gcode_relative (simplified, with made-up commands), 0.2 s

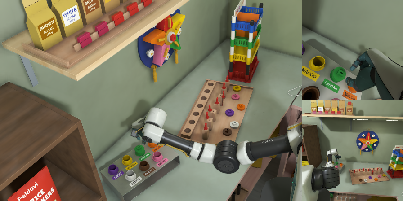R 698 -237 141, 3 0 -100, 88 -47 2, 10, tips 15 29 124, 15 63 125, 7 45 63, -10 42 57, -22 42 52. Base. Camera 176 679 1250, 33 -69 -65, -93 -35 -10

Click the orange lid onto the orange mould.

G91 G1 X-23.6 Y-30.3 Z3.1 A-0.2 B0.4 C4.0 S10.4
M100 (index) 0.4 1.4 0.0
M100 (middle) 0.0 -0.3 3.8
M100 (ring) 0.0 -1.6 3.7
M100 (little) -0.1 -0.8 2.6
